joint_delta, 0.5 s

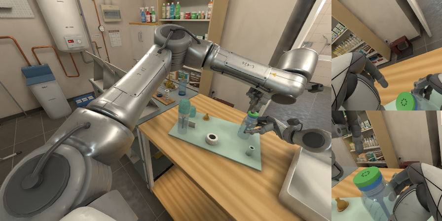R joints 65 39 -63 74 -83 26 -140, 723 62 79, -13 80 -58, 99 17 2, 49, tips 13 18 134, 25 83 135, 7 84 135, -11 80 131. L joints 106 41 -93 98 71 -87 99, 724 78 192, -1 14 -99, -93 -36 -5, 35, tips 13 -15 134, 16 -85 136, 7 -47 79, -11 -43 70. Torso joints 625. Base. Camera 122 56 500, 61 54 -58, 66 -75 0

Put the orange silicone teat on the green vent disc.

R498499500499500499497485t498516497i499492499m500495499r500497499 L484545483534505436694499t500499500i500500500m499500501r500500501 B500500500
